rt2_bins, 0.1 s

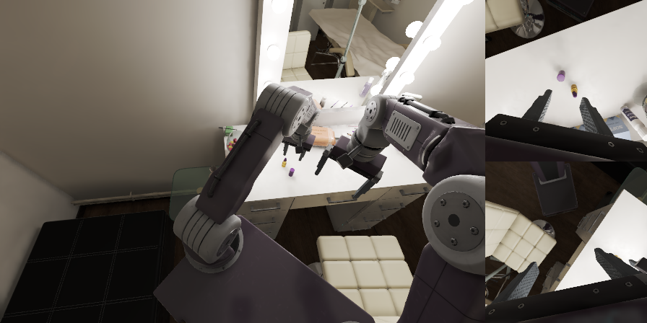R 407 18 317, 0 0 -100, 0 100 0, 110. L 550 212 136, 14 4 -99, -24 97 1, 56. Camera 0 46 850, 45 36 -82, 62 -78 0

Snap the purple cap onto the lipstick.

0 128 128 128 128 128 128 0 131 127 120 128 126 129 125
